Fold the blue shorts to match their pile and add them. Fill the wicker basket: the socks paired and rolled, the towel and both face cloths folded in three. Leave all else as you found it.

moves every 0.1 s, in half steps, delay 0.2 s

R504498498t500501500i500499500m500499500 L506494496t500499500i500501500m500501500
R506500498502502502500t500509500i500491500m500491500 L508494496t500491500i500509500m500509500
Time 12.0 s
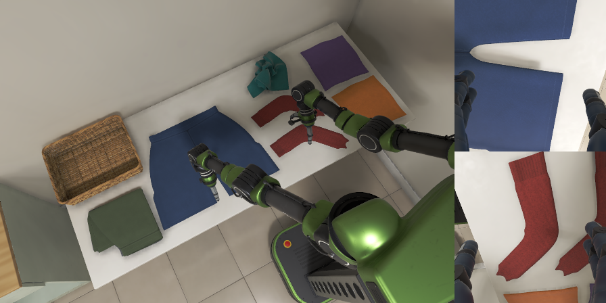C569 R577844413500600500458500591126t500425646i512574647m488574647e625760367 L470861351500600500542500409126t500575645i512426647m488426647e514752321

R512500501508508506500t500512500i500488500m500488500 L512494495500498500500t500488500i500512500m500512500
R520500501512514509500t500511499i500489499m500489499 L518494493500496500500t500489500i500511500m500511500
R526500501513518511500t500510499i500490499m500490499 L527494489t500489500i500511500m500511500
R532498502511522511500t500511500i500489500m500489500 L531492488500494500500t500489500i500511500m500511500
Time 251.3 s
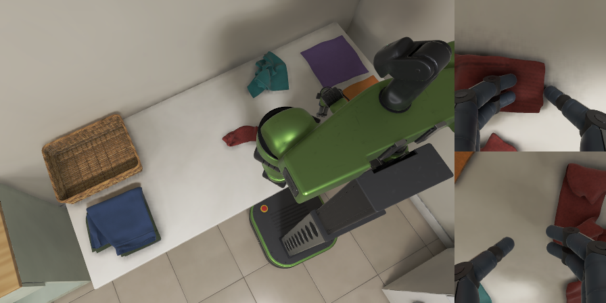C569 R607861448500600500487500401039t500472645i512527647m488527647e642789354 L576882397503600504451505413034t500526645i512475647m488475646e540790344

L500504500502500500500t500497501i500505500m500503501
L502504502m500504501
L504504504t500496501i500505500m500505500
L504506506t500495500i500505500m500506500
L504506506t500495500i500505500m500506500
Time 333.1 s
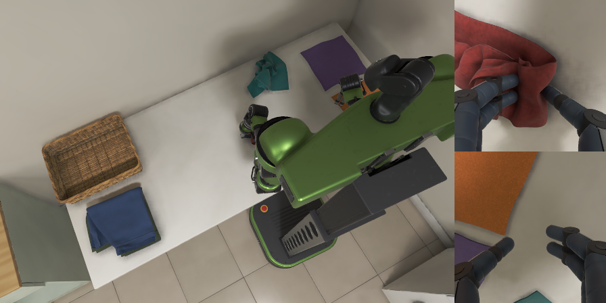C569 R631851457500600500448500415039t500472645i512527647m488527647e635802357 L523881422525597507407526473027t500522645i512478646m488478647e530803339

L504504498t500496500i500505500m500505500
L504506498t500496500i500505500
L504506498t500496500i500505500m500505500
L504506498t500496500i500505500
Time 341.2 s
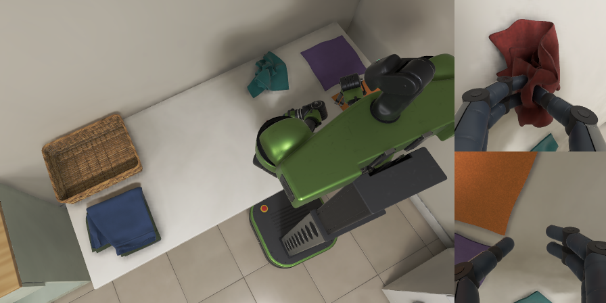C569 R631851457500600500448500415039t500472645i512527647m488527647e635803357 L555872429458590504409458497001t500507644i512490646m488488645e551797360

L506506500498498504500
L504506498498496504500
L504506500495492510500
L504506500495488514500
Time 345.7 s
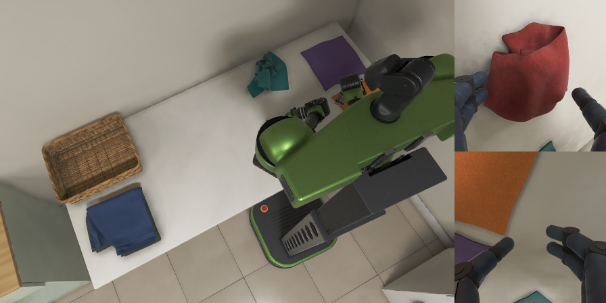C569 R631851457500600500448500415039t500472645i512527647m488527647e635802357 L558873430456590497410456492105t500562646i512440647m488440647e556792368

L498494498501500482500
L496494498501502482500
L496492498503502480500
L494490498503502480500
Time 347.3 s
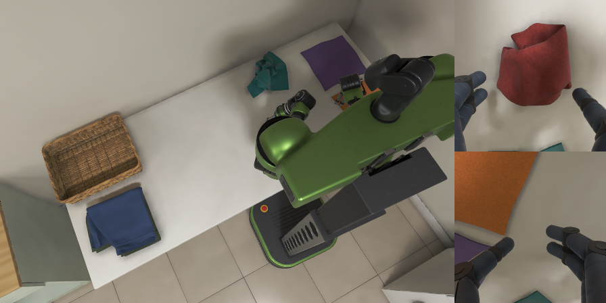C569 R631851457500600500448500415039t500472645i512527647m488527647e635802357 L555865430495600500400495494106t500562645i512439647m488439647e541800352

L492480498500502494500
hold
L498498498
hold
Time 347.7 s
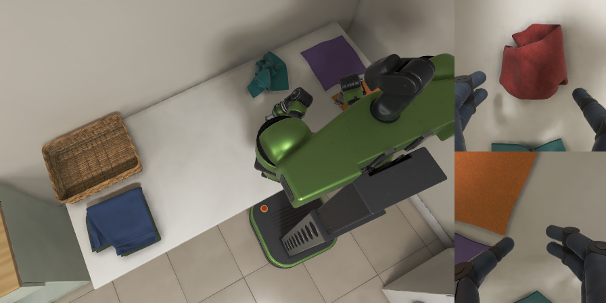C569 R631851457500600500448500415039t500472645i512527647m488527647e635802357 L554860430501600501400501495106t500562645i512439647m488439647e539801350

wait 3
L500504498502498500500t500508500i500492500m500492500
L498510496502494500500t500513500i500489500m500489500
L496518496500490498500i500489500m500489500
L494526494500488498500
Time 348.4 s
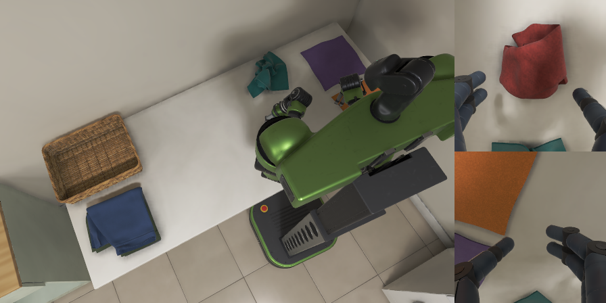C569 R631851457500600500448500415039t500472645i512527647m488527647e635802357 L553860430501600501400501495110t500564645i512437647m488437647e539801350

L494530496500486498500
L494534496500484498500
L496534496500486498500
L496536494500490498500
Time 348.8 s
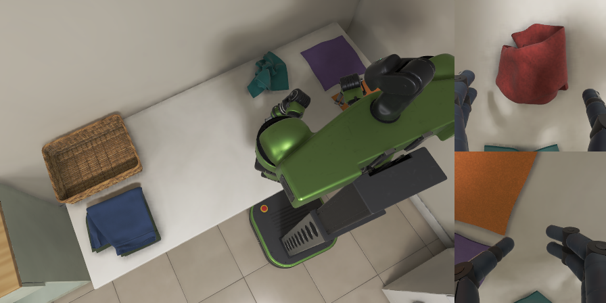C569 R631851457500600500448500415039t500472645i512527647m488527647e635802357 L553865429502600501401502488126t500575645i512426647m488426646e539801350

L496534494500492498500
L496536494502492498500
L496534496
L496536496500496500500
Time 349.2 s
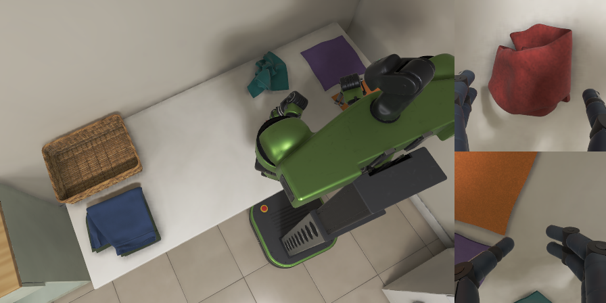C569 R631851457500600500448500415039t500472645i512527647m488527647e635802357 L552871429503600501402503481126t500575645i512426647m488426647e539801351

L496534498500498500500
L496532496
L498526496
L498518496
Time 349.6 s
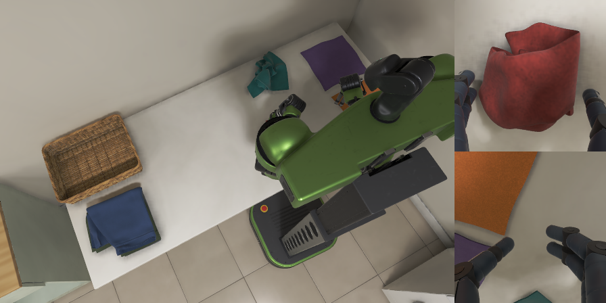C569 R631851457500600500448500415039t500472645i512527647m488527647e635802357 L552878429503600501402503478126t500575645i512426647m488426647e539800353

hold
L500502498
hold
hold
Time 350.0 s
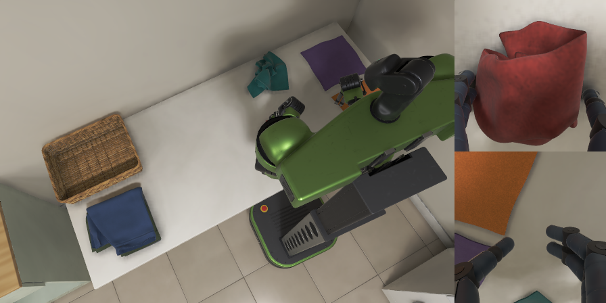C569 R631851457500600500448500415039t500472645i512527647m488527647e635802357 L551882428503600502402504478126t500575645i512426647m488426647e539800353

Lt500491500i500509500m500509500
L500500498500500502500t500488500i500512500m500512500
Lt500488500i500511500m500511500
L500500498500502504500t500489500i500510500m500511500
Lt500489500i500511500m500511500
Lt500489500i500511500m500511500
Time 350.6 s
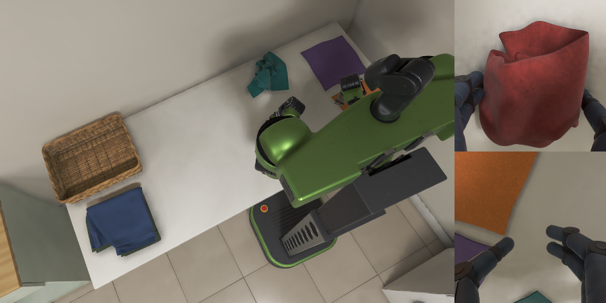C569 R631851457500600500448500415039t500472645i512527647m488527647e635802357 L551882428503600502402503478109t500564646i512437647m488437647e540800353

Lt500489500i500510500m500511500
Lt500489500i500511500m500511500
Lt500489500i500511500m500511500
Lt500489500i500511500m500512500
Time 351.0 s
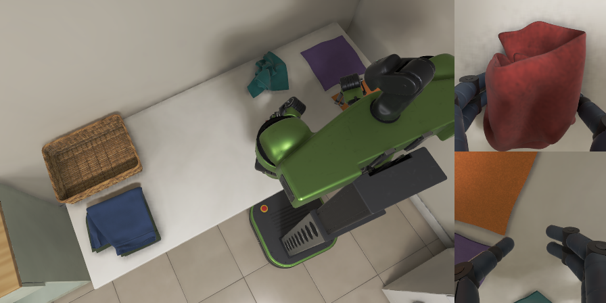C569 R631851457500600500448500415039t500472645i512527647m488527647e635802357 L551882428501600501402502479083t500550646i512450647m488450647e540800354

Lt500488500i500511500m500512500
Lt500488500i500512500m500512500
Lt500488500i500512500m500512500
Lt500496500i500505500m500504500
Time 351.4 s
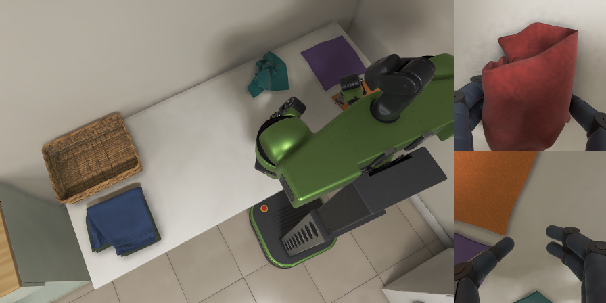C569 R631851457500600500448500415039t500472645i512527647m488527647e635802357 L551882428501600501402502479057t500537646i512463647m488463647e540800354

Lt500486496i500511497m500511497
Lt500474490i500520494m500520494
Lt500468485i500526491m500526491
Lt500478490i500519494m500520494
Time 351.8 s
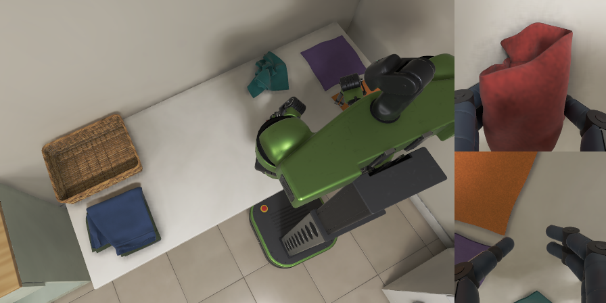C569 R631851457500600500448500415039t500472645i512527647m488527647e635802357 L551882428501600501402502479036t500526645i512473647m488473647e540800354

Lt500489496i500511497m500512497
Lt500494499i500506499m500507499
Lt500498501i500503500m500503500
Lt500500501i500501500m500501500
Lt500500501i500500501m500501500
Lt500501501i500500501m500500501
Lt500501501i500499501m500500501
